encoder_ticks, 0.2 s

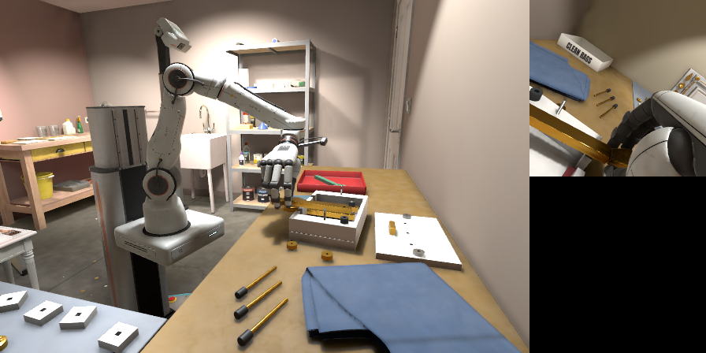R joints -38 9 110 -84 108 95, 514 98 94, 12 -28 -95, 21 -93 30, 25, tips 22 52 176, 33 90 178, 5 107 181, -14 55 150, -26 48 88. Torso joints 375. Base. Camera 931 -649 385, -54 81 -24, 84 55 -2
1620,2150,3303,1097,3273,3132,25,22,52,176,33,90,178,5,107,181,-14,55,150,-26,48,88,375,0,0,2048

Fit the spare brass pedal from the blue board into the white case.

1607,2191,3258,1080,3344,3129,10,24,80,164,31,74,172,6,95,178,-14,56,151,-26,48,89,375,0,0,2048
